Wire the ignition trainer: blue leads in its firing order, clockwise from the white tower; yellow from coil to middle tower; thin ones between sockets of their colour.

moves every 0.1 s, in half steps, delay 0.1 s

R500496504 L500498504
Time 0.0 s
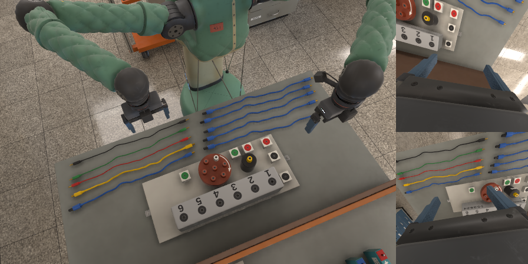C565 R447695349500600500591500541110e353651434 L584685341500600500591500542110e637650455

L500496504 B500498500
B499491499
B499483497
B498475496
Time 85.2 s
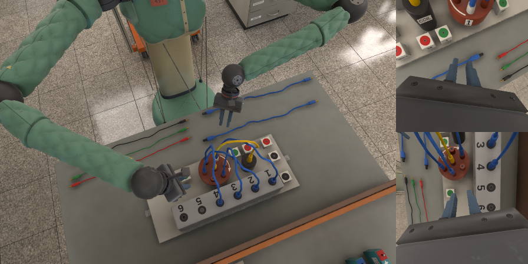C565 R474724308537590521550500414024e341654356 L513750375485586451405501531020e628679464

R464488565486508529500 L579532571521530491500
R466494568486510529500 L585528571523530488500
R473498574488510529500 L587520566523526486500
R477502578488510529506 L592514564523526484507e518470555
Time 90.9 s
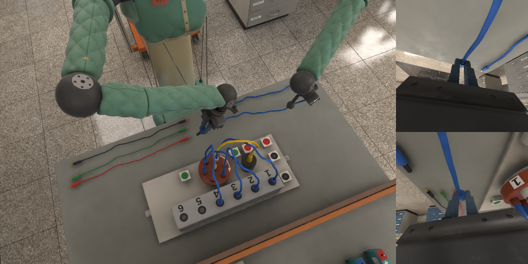C565 R487756371461589477550500414016e410642347 L606756408541588523451500587011e640656495

R460458495516482475500 L432468466484478525500e497500484
R459460491518482475500 L423472463481478523500e494504476
R461462483520484475500 L419474461481478523500e494506474
R460466477520486475500 L415476460481478523500e494510472
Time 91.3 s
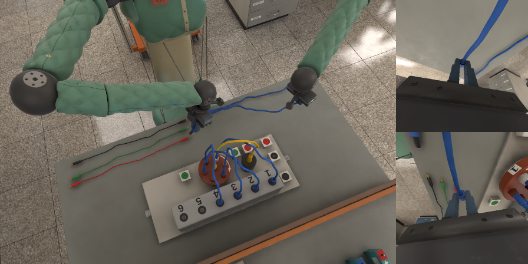C565 R479748369482597485562500422016e383637347 L591750400521597516437500578011e640655494

R464464470522488474500 L411476456479480523500e492506466
R466468466522490474500 L413480456477480522500
R469470458522492474500 L415480454477478522500
R471470454522492476500 L413480454475478522500
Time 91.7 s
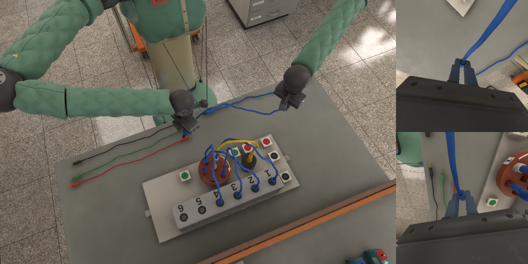C565 R472740362501600501569500427016e356640352 L572746390503600502426500567011e639656490

R473472452523494478500 L413480452475480520500e490514463
R477474449521496479500 L415480454475480518500e487512459
R480476447519496479500e461532515 L417480451473480518500e485514461
R484478447519498481500 L419482453473480516500e487518459
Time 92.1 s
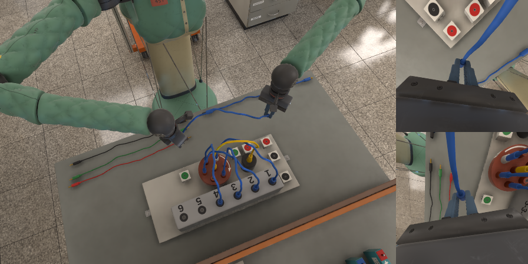C565 R467735351517597518572500430016e338646358 L554742379490598483416500554011e637658484

R490478445519500483500 L421480453473480516500e485518455
R494484444517500483500 L425486455473480514500e485524453
R500482440515500485500e504520496 L425482455471480512500e481528451
R504482438515502485500e517528489 L425484455471480512500e478534447
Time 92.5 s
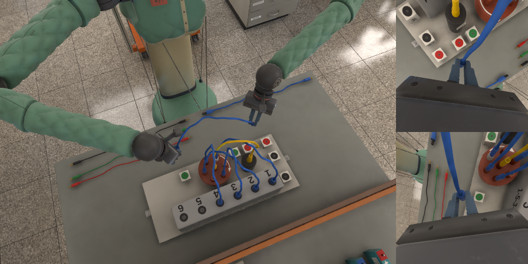C565 R465731338530590531572500431016e331652361 L536739368483591462408500540011e635661476

R512484433513504487500 L431484454471478512500e476540447
R517486427513506487500 L431486454471478510500e472544442
R527486416511508487500 L435484454470480508500e466548438
R534490408511510487500 L441486456474482506500e466548440
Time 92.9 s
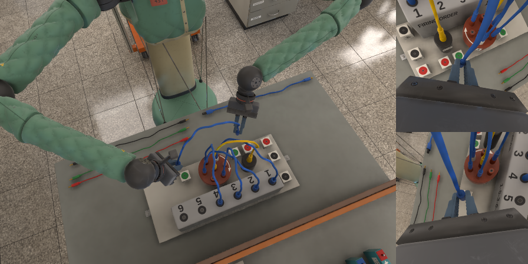C565 R468728322540583539570500428016e334656359 L521736357485579441403500525011e630668466

R542492407509512487500 L457490461480486503500e467542448
R548498409507512489500 L472496464486490503500e469532456
R552504414505512492500 L484500463e476518464
R555512422505512492500 L489506461498498500500e476514464
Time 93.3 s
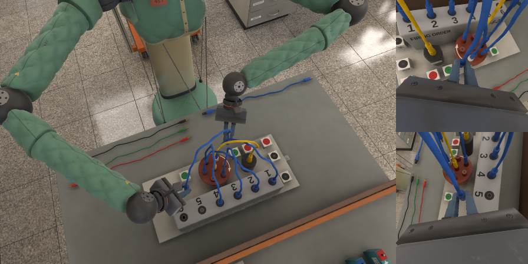C565 R477728300550576542564500423016e347661353 L512735347489571430401500516011e624676455

R548520441505510492500 L491510451e473510460
R539526459504508494500 L490514443e469510456
R527524478502504496500 L490514447e471514462
R514516495502502496500 L494510462498500500500e478510471
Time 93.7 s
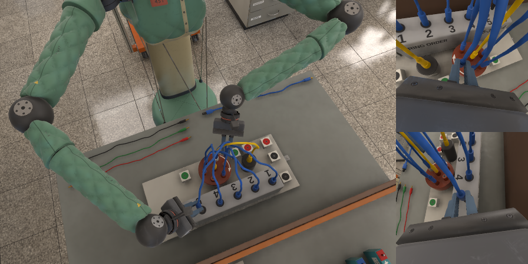C565 R487733288557571542559501419016e361668349 L510738335489571430401500515011e618678447

R506506502 L497502482e485506481
L500498498
hold
hold
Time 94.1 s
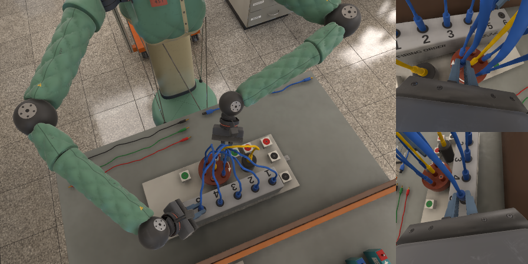C565 R488735287558570542558500419016e363670349 L509739332489570430401500515011e616679444

hold
hold
R502496504
R504496506 L502498504
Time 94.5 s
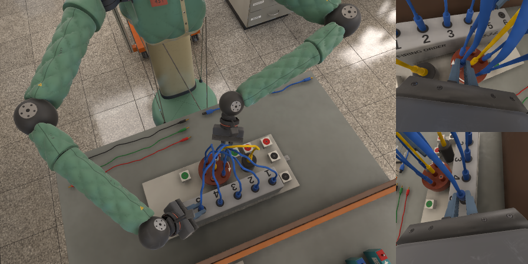C565 R488735287558570542558500419016e363670349 L510739331489570430401500515011e616679444

hold
hold
hold
R500504502 L500504504
R500510502 L500512504
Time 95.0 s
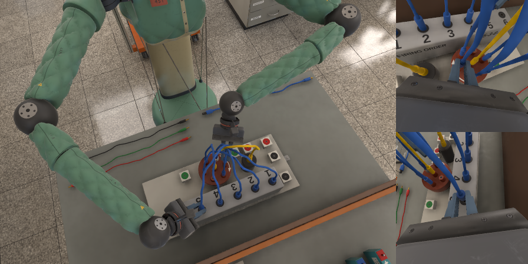C565 R488735288558570542558500419016e363670349 L510739332489570430401500515011e616679444

R500512502 L500514502
R502512502 L500514502
R502510504 L500512504
R500506504 L502510504
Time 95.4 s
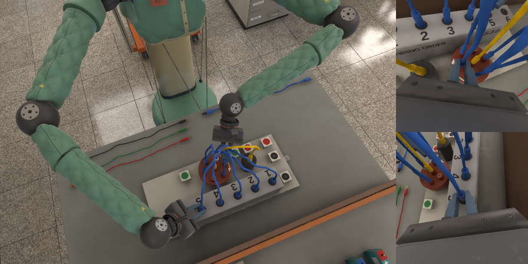C565 R488738287558570542559500419016e364672349 L510743332489570430401500515011e616681444

R500506504
hold
hold
R502510504 L500506502
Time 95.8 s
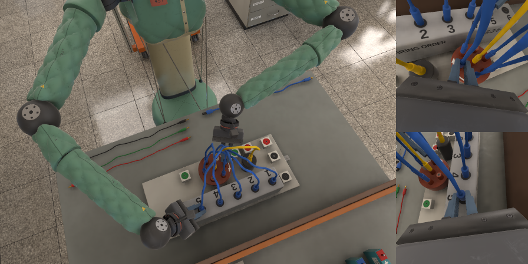C565 R488739287558570542558500419016e364673349 L510744332489570429401500515011e616683445

R502520504 L500512502
R502528504 L500516502
R502536504 L500522502
R502536504 L500526502e491508491
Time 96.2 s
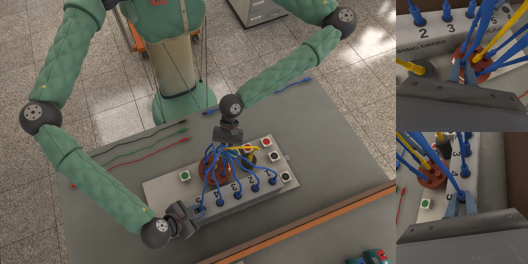C565 R488741287559569542558500419016e364674349 L510745332489569428401500515011e616684445

R502542504 L500526500
R502542504 L500524500
hold
hold
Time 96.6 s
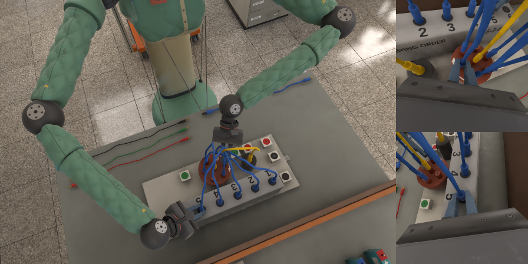C565 R488742287560568542559499419016e366676349 L510746332489568427401500515011e615685444

hold
hold
R502512504 L500508502
R502494504 L500496504
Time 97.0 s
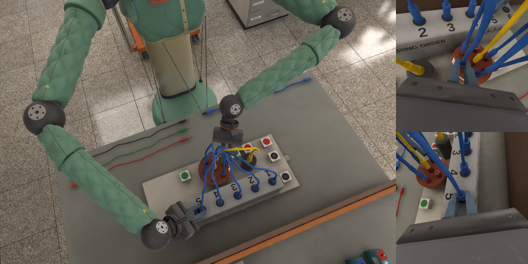C565 R488743287559569543559500419016e366677349 L510746332489568428401500515011e615685445

R502490504 L500492504
R500488504496500500510 L500492504502500500510
R500490504496500500508 L500494504500500500507
R500492504
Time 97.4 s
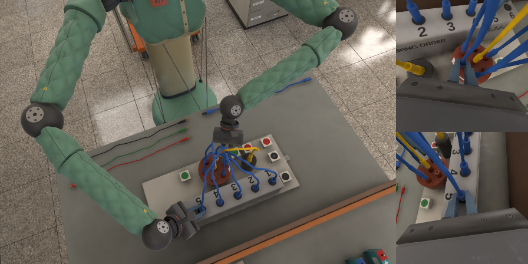C565 R488743287558570543559501419026e365676349 L510746332489571430401500516012e616683444

L500496504
hold
hold
hold
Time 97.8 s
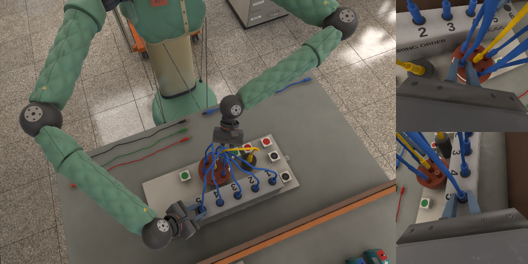C565 R488742287557570542559500419024e364675349 L510745332489570430401500515018e616683444

hold
hold
R492486499 L504480524
R480470495 L507460546e517480519
R462456501498502502500 L510448567e526476532
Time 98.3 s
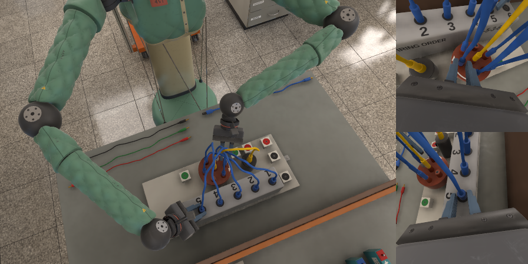C565 R487741286557570542559500419024e364674349 L510743335489570430401500515018e616683445

R445454512496504504500 L513452581e531478542
R432464537495508508500e441468516 L524470583504504498500e533478548
R432480565491510515500 L535488576512508497500e533474552
R439494578489512519500 L553502577520514497500e538462564
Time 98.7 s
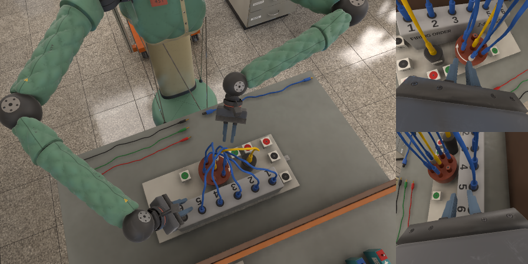C565 R474733292556574537555500417024e351667352 L514735351488572431402500517018e624677455

R455504581489512519500 L569510580526520494500e539456574
R469510578489510519500 L578514581530522492500e537458576
R477510574491510519500 L580514581530522492500e531458572
R483512571491510519500 L580516581531522490500e526464566
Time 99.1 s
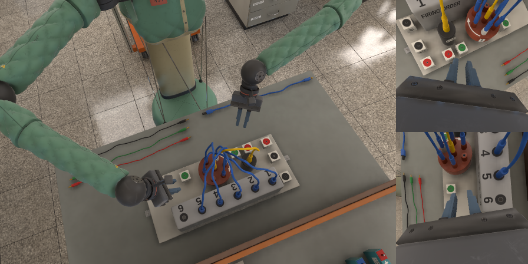C565 R465734309547584525548500412024e334657359 L529737368484584448405501531018e633667473

R487508569491510519500 L579512579531522488500e522470561
R491508573491508521500e508482497 L579512579529522486500e518476559
R495508574491508523500e514474495 L579512579529522486500e513480551
R499512576489508523500e525468490 L582514581529522484500e511488549
